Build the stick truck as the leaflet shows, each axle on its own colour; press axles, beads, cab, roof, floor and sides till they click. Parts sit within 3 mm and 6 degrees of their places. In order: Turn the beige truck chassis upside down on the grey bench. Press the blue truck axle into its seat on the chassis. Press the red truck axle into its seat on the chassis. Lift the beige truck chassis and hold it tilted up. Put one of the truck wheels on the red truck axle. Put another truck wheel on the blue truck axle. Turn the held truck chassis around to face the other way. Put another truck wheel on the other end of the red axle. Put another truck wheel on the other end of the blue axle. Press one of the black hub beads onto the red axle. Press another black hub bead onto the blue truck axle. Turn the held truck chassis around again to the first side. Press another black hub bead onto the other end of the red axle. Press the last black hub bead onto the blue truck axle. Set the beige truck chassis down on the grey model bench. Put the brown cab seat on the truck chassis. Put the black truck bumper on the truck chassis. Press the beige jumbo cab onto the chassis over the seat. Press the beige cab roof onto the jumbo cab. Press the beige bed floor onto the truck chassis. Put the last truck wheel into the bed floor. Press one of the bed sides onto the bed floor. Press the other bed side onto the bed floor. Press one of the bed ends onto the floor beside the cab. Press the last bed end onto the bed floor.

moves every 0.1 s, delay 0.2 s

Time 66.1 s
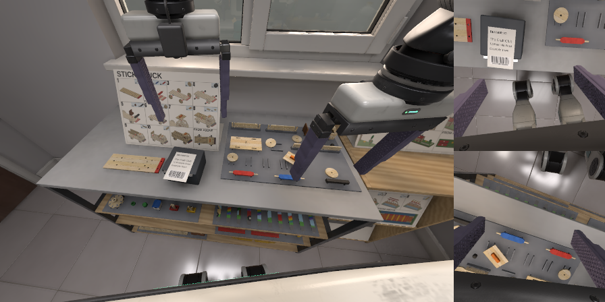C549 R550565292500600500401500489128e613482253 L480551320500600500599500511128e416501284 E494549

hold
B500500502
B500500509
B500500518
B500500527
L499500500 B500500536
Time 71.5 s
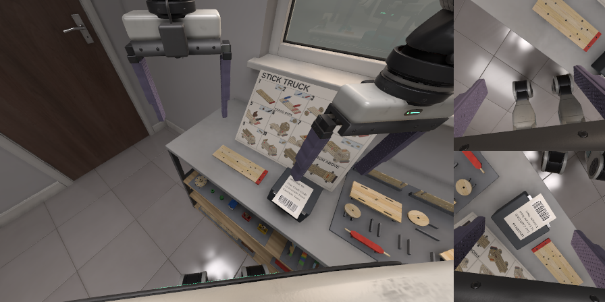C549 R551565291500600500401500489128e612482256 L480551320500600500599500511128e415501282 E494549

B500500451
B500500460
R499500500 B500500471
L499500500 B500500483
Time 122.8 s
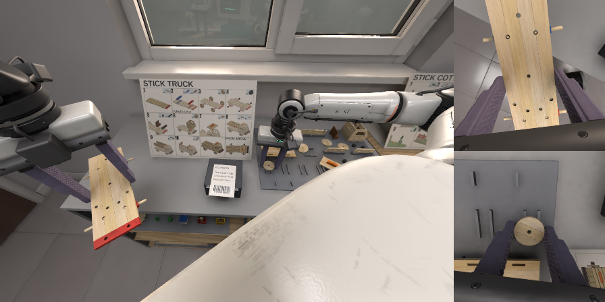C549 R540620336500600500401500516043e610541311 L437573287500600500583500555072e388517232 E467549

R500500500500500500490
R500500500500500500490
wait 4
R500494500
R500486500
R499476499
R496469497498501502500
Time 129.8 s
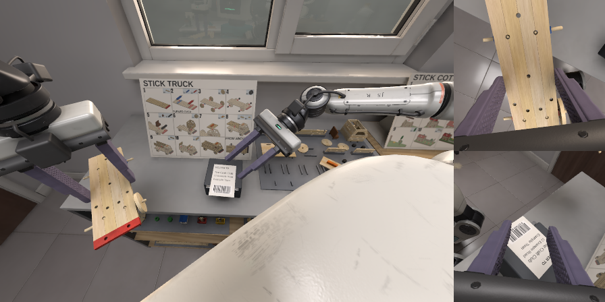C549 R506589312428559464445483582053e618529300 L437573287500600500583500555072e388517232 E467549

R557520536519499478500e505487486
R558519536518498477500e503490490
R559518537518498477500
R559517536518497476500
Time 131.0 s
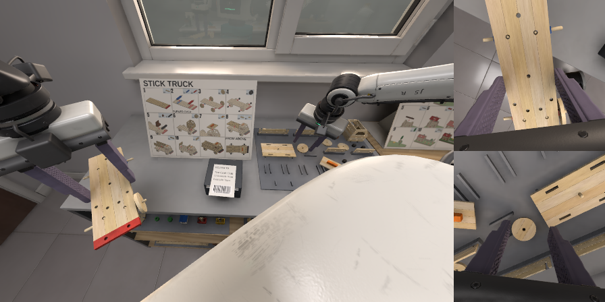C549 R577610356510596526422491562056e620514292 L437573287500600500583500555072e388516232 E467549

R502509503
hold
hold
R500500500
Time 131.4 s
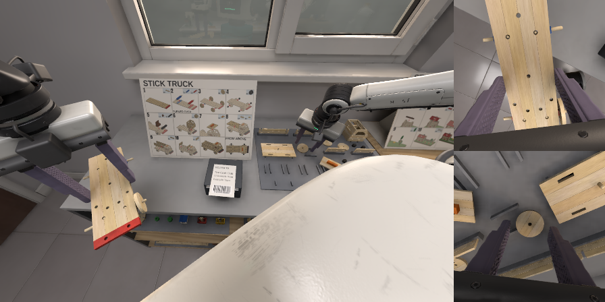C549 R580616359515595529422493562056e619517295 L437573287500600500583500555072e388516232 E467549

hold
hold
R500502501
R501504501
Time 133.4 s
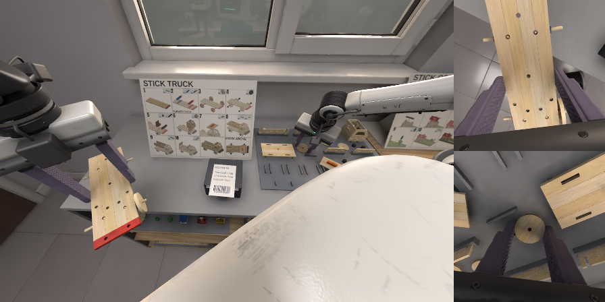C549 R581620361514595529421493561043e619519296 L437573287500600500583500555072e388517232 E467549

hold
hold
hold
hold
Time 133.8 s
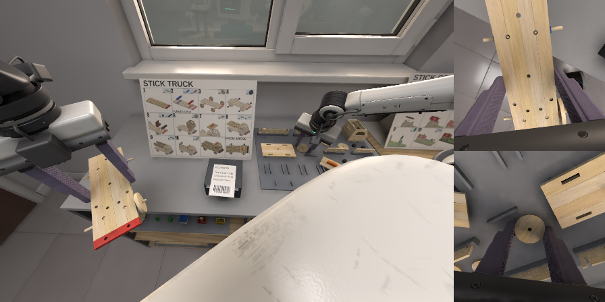C549 R581620361514595529421493561043e619519296 L437573287500600500583500555072e388517232 E467549

R499493498
R497486496
R492481493499500502500
R485479490497501504500e503495492
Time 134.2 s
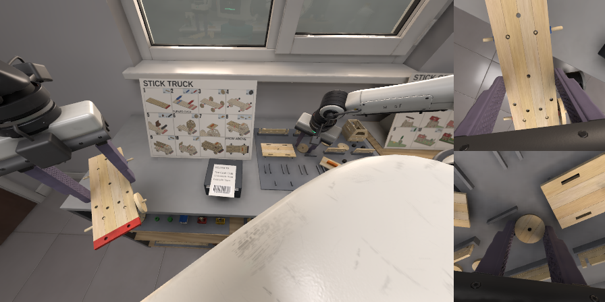C549 R581619360514595529421493561043e619518296 L437573287500600500583500555072e388516232 E467549

R472483488495501509500e503501495
R459489485492501514500
R446489483488502518500
R437487480486503521500
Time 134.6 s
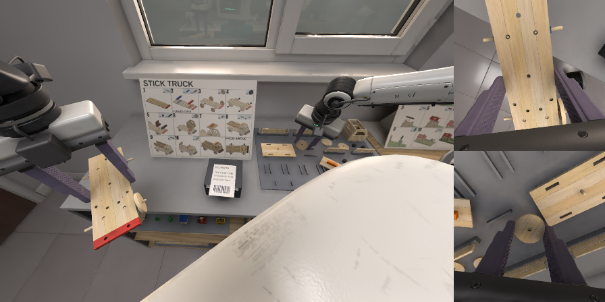C549 R574611356508597525422490562043e620516293 L437573287500600500583500555072e388516232 E467549

R433486479485503523500
R433485478484502523500
R433484478484502522500
R434484478483502522500
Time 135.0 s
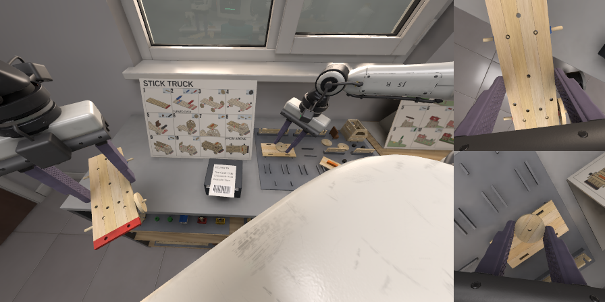C549 R548605347479598506430481568043e619523298 L437573287500600500583500555072e388516232 E467549

R434483478483502522500
R434482479482502521500
R435481479482501520500
R436481479482501520500
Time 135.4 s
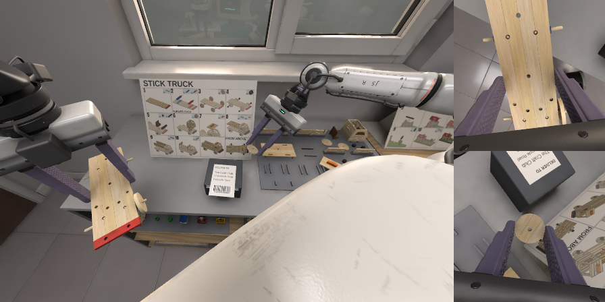C549 R518598337449584483439478576043e614535306 L437573287500600500583500555072e388516232 E467549

R436481479481501520500e475532518
R437480479481500520500
R437479480481499519500
R438480480481499518500
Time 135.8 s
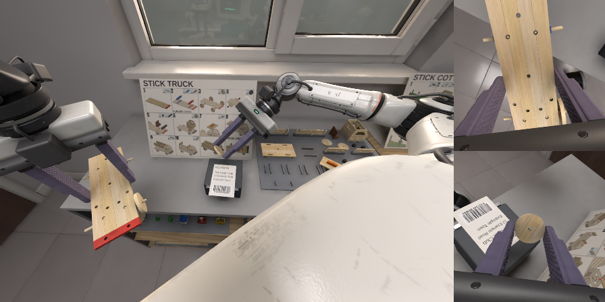C549 R490590327427557462445484582043e604550315 L437573287500600500583500555072e388516232 E467549

R441480481481499518500
R446481483483499517500
R454486485486499513500
R462490486490499509500
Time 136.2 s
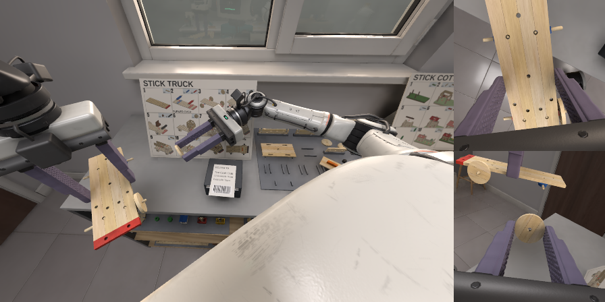C549 R463580318417522448446494584043e586569320 L437573287500600500583500555072e388516232 E467549

R472495487495499505500
R479498488
R486499491
R492500494
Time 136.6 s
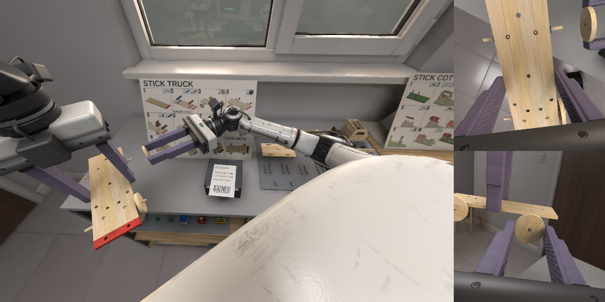C549 R445575312417501444444500583043e571580320 L437573287500600500583500555072e388516232 E467549

hold
hold
R500500500
hold
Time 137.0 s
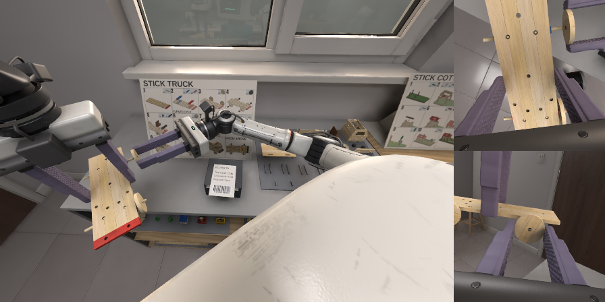C549 R441575309417501445445500583043e567580320 L437573287500600500583500555072e388517232 E467549

hold
R500500500499500500500
R500501501
R499501501
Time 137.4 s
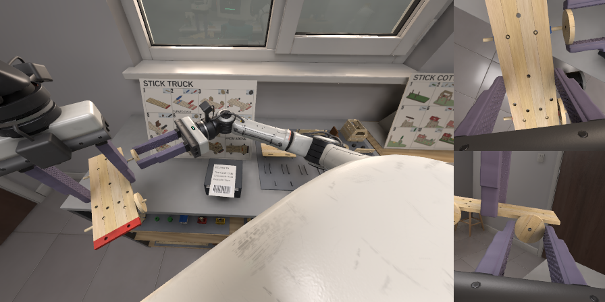C549 R441575309417501445445500583043e567580320 L437573287500600500583500555072e388517232 E467549

R498500499
R497500498
R497500498
R497500498
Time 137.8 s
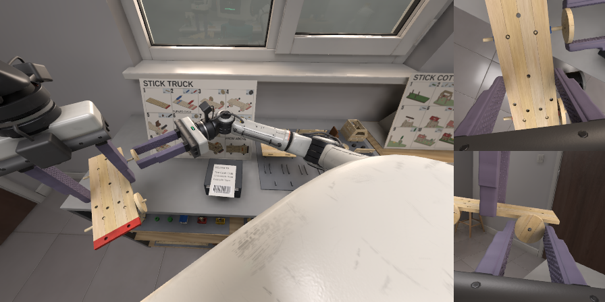C549 R441575309417500445445500583043e567581320 L437573287500600500583500555072e388517232 E467549

R496500497
R495500497
R496500497
R496500497
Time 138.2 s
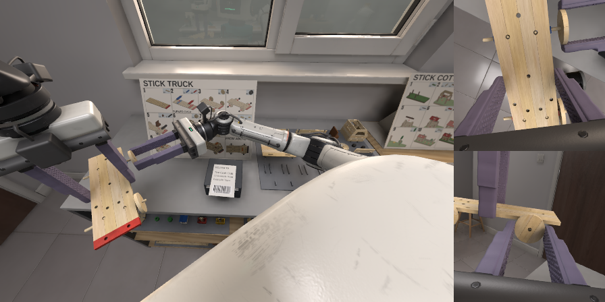C549 R439575308417500445445500583043e566581320 L437573287500600500583500555072e388517232 E467549

R496500497
R497500498
hold
hold
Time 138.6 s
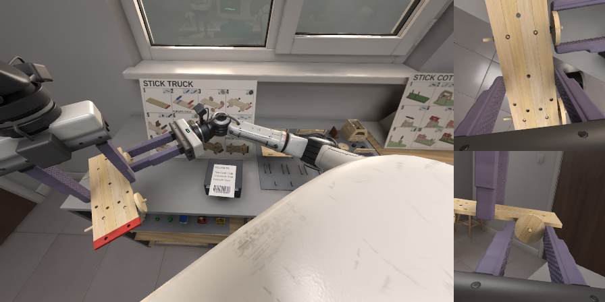C549 R437575306417500445445500583043e564581320 L437573287500600500583500555072e388517232 E467549

R500500500500500500510
hold
hold
hold
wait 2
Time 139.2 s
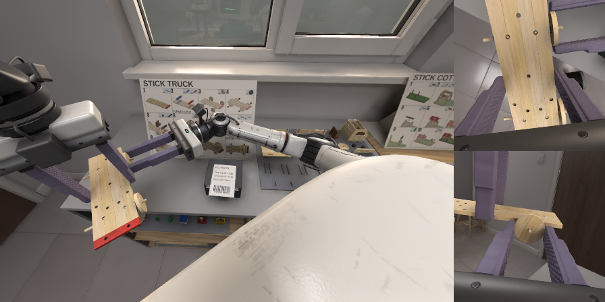C549 R437575306417500445445500583048e564581320 L437573287500600500583500555072e388517232 E467549

R501500501 L500499500500499500500
R506500504 L500500500500495500500
R512500507 L500500500500489500500
R520500511500500499500 L500500500500480500500
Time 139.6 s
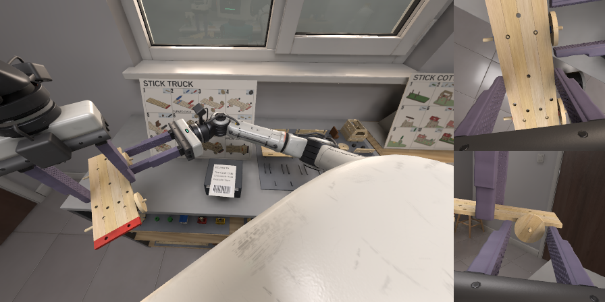C549 R437575307417500445445500583053e564581320 L437573287500600500582500557072e388516232 E467549

R527502515499500497500e522489502 L500499500500471500500
R534505516496500491500 L500499500500463500500
R538508515494501486500 L501500500500457500500
R546511515492502481500 L501500500500455500500e502490498
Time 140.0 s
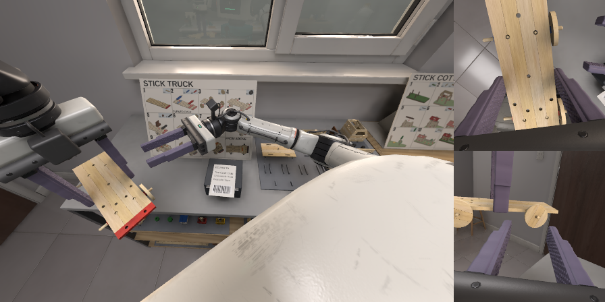C549 R447576312417503445445504583053e571579320 L437573287500600500557500582072e388515231 E467549

R553514518491503476500 L500499500500455500500
R558514519491504474500 L500499500500454500500
R559515519490505474500 L500500500500454500500
R560515520490507475500 L500499500500455500500
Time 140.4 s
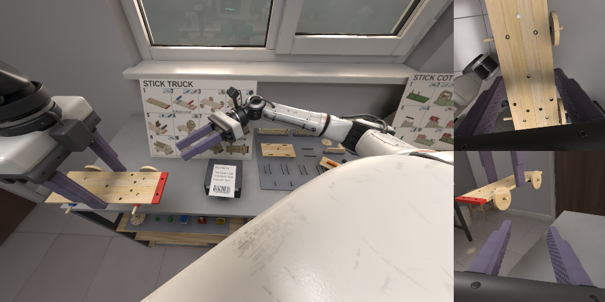C549 R469581320418523447454530584053e588566320 L437573287500600500492500600072e389512230 E467549

R560515521491508475503 L501499500500455500500e503490498
R560515520492509474500 L501500500500454500500
R560515520493511475500 L500500500500454500500
R561515521493513475500 L500500500500454500500
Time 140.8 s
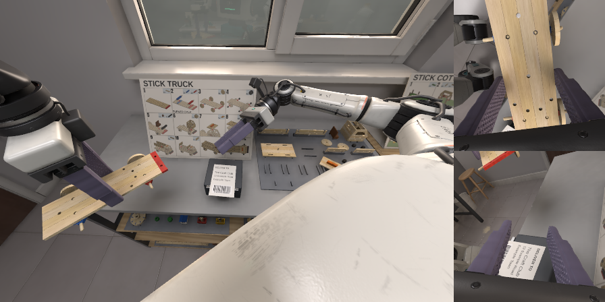C549 R495588329426546451481555581053e603551316 L438573287500600500429500571072e390509230 E467549

R561515521493513476500 L500499500500454500500e504489497
R561514521494514476500 L500499500500455500500
R561514521496516477500 L500499500500456500500
R561514522497517477500 L500500500500460500500
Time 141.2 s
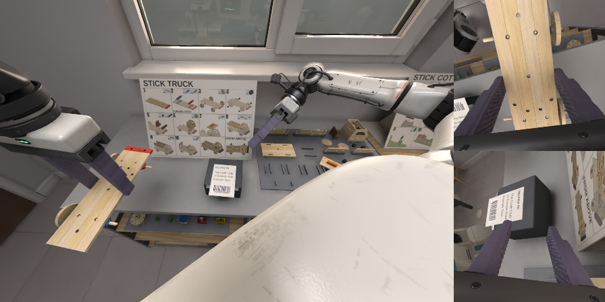C549 R522594339438567459519563575053e611540310 L438573287500600500400500508072e391504228 E467549

R562514521497517478500 L500500500500466500500
R562514522498518479500 L501500501500476500500
R562513521499520479500 L501499500499486500500
R562513521500521480500 L500499500499493500500
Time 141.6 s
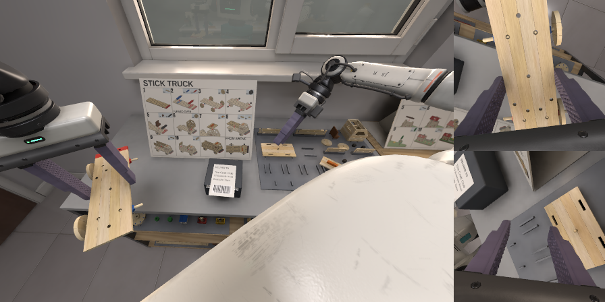C549 R549600348454584470558554561056e616533304 L438573287501600501412501453072e392501227 E467549

R562512522502521481500 L499500500
R562512522503521481500
R562512522504521482500
R561511522505521483500e502498497
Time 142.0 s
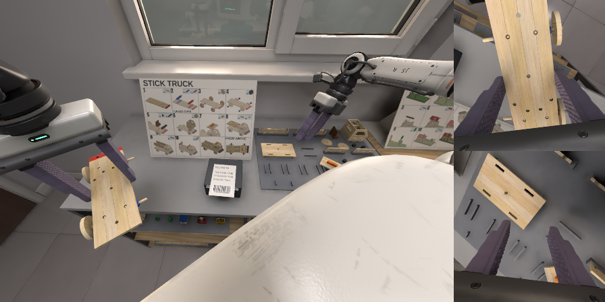C549 R577605358473595483587531538056e618527300 L438573287501600500417500445072e393500228 E467549

R558510520506521485500
R548510517506518488500
R537510513505513490500
R522513509503508494500
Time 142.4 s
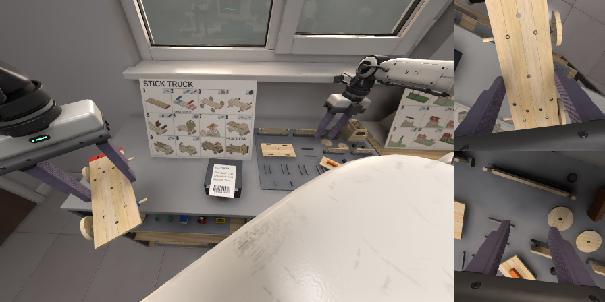C549 R603610367493600496599508508056e619526298 L438573287501600500416500445072e393500228 E467549

R510516504502504497500
R504514502
R501509500
R499505500
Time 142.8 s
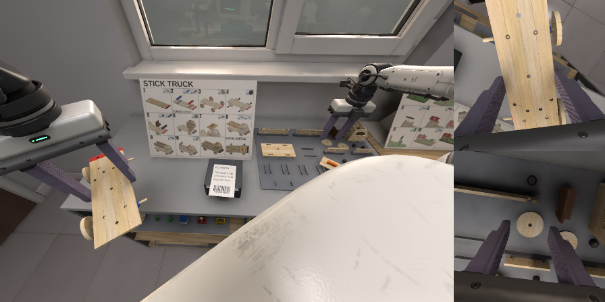C549 R612616370500600500600500497056e619526299 L438573287501600500416500445072e393501227 E467549

hold
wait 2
R500501500
R500504500
R500508500
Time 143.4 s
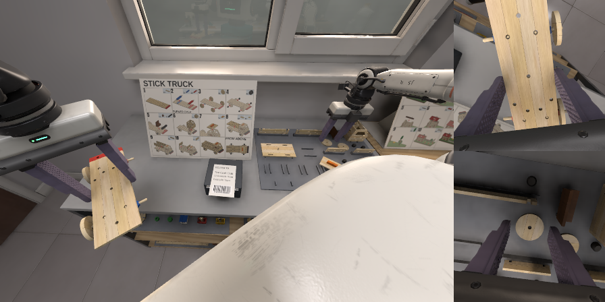C549 R611618370500600500600500498056e619527299 L438573287501600500416500445072e393501228 E467549

R500510500500501500500
R501508500
R501505500
R500502500
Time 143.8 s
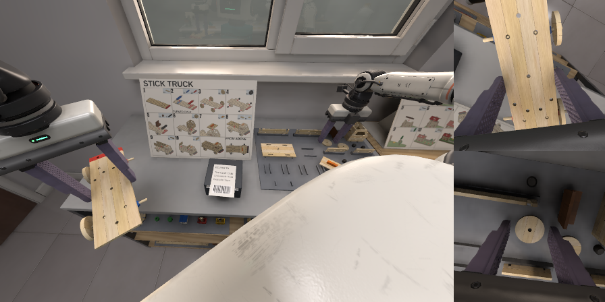C549 R611621370500600500600500497056e618528300 L438573287501600500416500445072e393500228 E467549

hold
R500500500500500500460
R500500500500500500460
R500500500500500500460
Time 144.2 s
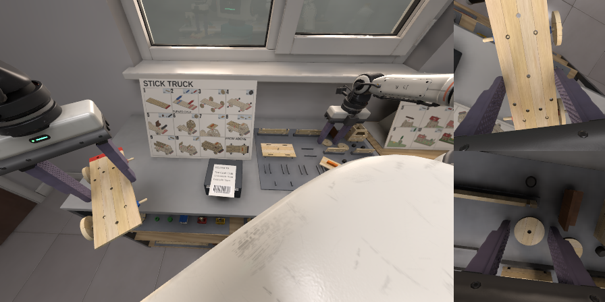C549 R612622371500600500600500497056e618528300 L438573287501600500416500445072e393501228 E467549

R500500500500500500460
R500500500500500500490
R500500500500500500490
R500500500500500500490
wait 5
R500493500
R499486500
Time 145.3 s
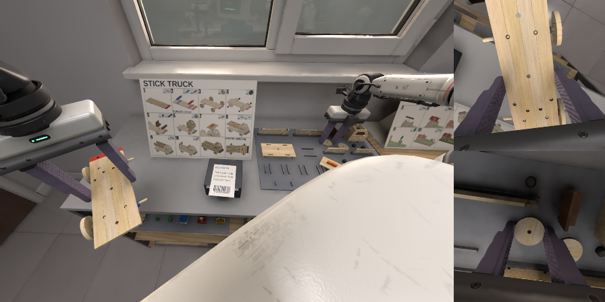C549 R612622371500600500600500497043e618528300 L438573287501600500416500445072e393501228 E467549

R496480498499498501500
R490478496498496503500
R477482492497491506500
R464488488495487508500
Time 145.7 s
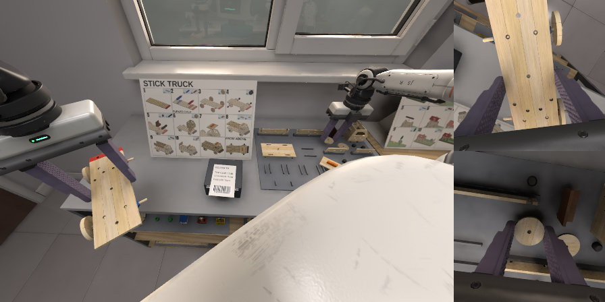C549 R611617370500600500600500498043e619527299 L438573287501600500416500445072e393501228 E467549

R452490484494482512500
R442489481494478515500
R438488479495477517500
R437487479496478518500
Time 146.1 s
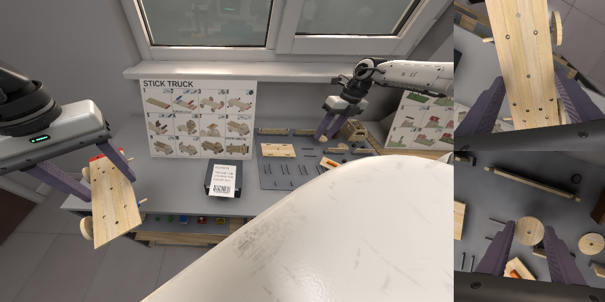C549 R596610365488599492598513517043e619526299 L438573287501600500416500445072e393500228 E467549

R438487479497478519500
R438487478498478520500
R437486479499479521500
R438485479500480522500
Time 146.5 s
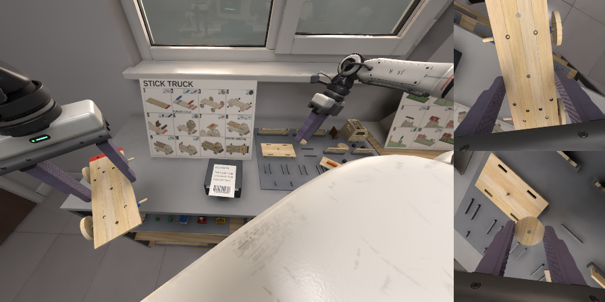C549 R569605356468592479580538547043e618529301 L438573287501600500416500445072e393501228 E467549

R438485479502481522500
R438486480503482523500
R439485480503483523500
R439485480504484524500
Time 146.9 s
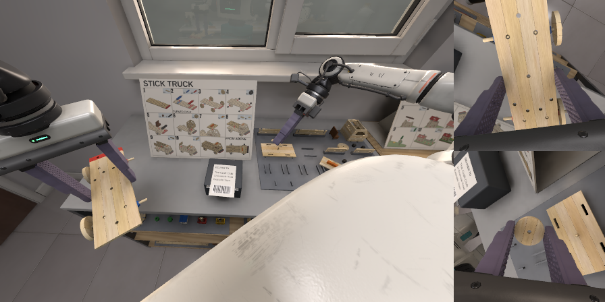C549 R541598346449579466545558568043e615535305 L438573287501600500416500445072e393500228 E467549

R439485480506485524500
R440485480507487525500e485518513
R440484480507488526500e484517513
R440484480508489526500e480522514
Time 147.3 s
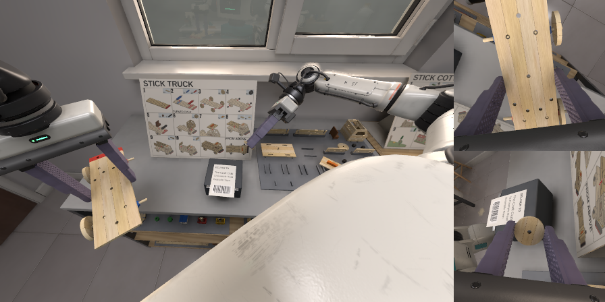C549 R514592336434561455504562578043e609544312 L438573287501600500416500445072e393500228 E467549

R440484481509491526500
R441484481509492526500
R441484481509494526500
R441484482509495527500
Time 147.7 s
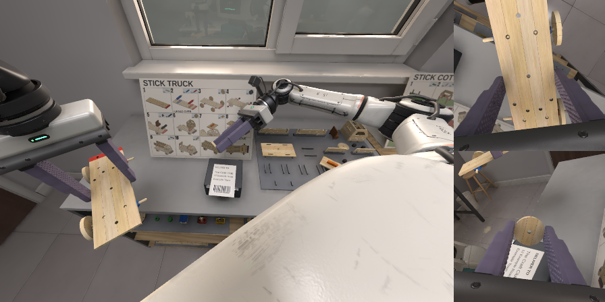C549 R487584327423538448468547582043e600553318 L438573287501600500416500445072e393500228 E467549

R444485483509497526500
R449486484509499523500
R457490485507500518500
R465493486505500512500
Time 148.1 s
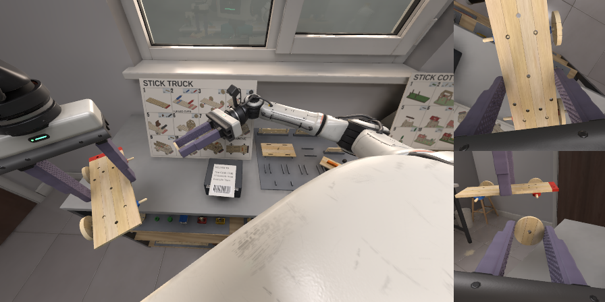C549 R462577318418513444447517583043e584569321 L438573287501600500416500445072e393500228 E467549

R473497488503500506500
R480499489
R487500492500501501500
R492499495
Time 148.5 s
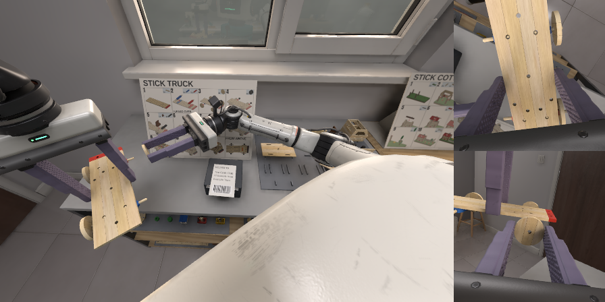C549 R445574312417500444444500583043e571578321 L438573287501600500416500445072e393500228 E467549

R497500498500500500500
hold
hold
hold
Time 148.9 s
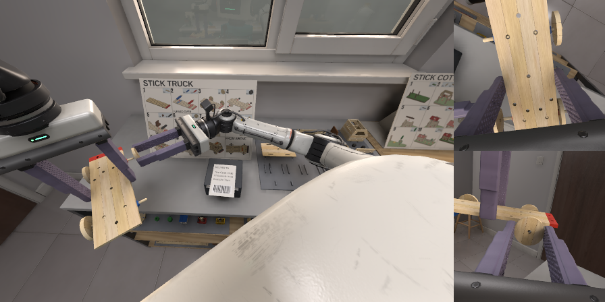C549 R441573309417500445445499583043e568579320 L438573287501600500416500445072e393500228 E467549

R500501500
R500502499
hold
R499500499
R498500498
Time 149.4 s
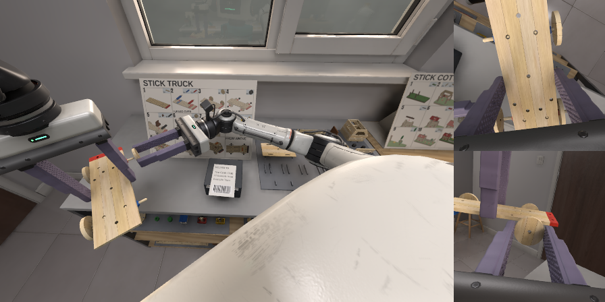C549 R441574309417500445445499583043e568579320 L438573287501600500416500445072e393500228 E467549

R496500497
R496500497
R496500498
R496500498
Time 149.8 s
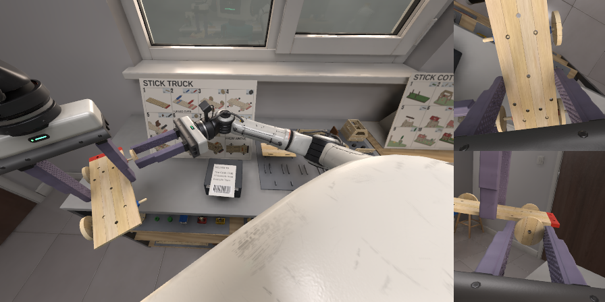C549 R440574308417500445445499583043e567580320 L438573287501600500416500445072e393500228 E467549

R496500497
R496500497
R496500497
R497500498
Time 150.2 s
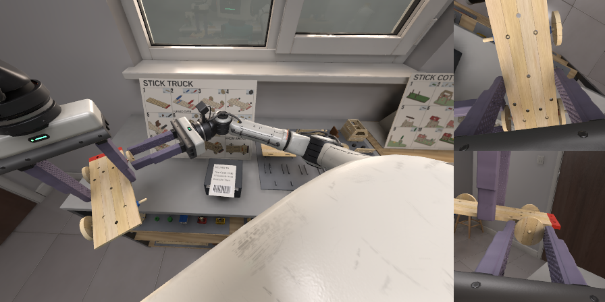C549 R438574307417500445445499583043e566580320 L438573287501600500416500445072e393500228 E467549

hold
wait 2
R500500500500500500510
hold
hold
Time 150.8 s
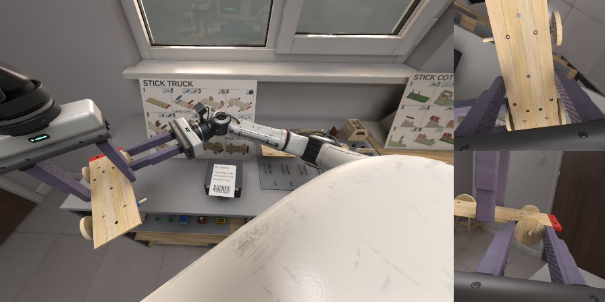C549 R437574306417500445445499583043e565580320 L438573287501600500416500445072e393500228 E467549

hold
R503500502
R508500505
R516500511
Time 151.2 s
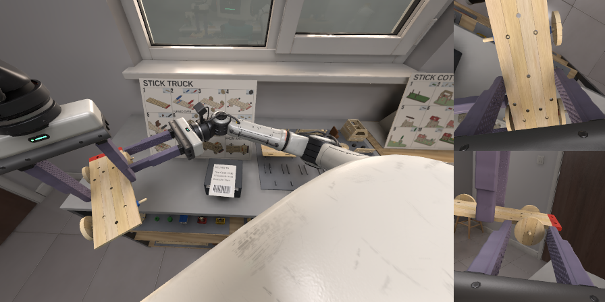C549 R438574307417500445445499583053e565580320 L438573287501600500416500445072e393500228 E467549

R527500517
R536502519499500497500e528487500
R541504516498500494500
R545506511498500490500
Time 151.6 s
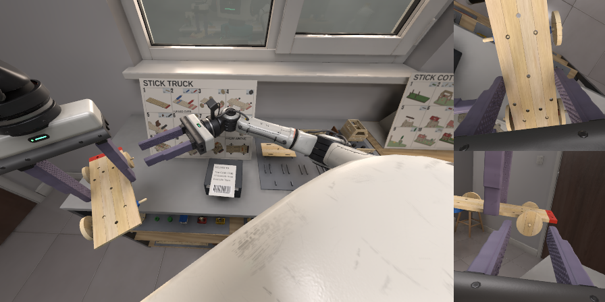C549 R447574312416500445445500584053e570579320 L438573287501600500416500445072e393500227 E467549

R550510505497500485500
R555513503495501481500
R559514502494502479500
R561514501495503478500
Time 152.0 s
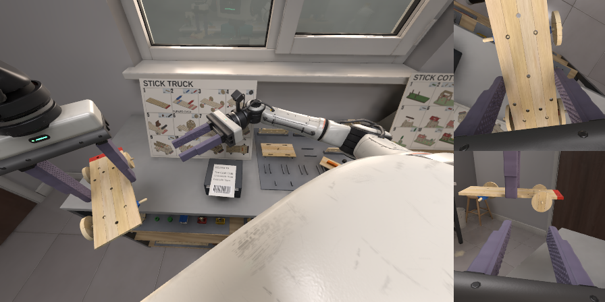C549 R468578317417514446447514584053e588569319 L438573287501600500416500445072e393501227 E467549

R562515501495504477500
R563515502495505478503
R563515502495506478500
R564515502496507478500
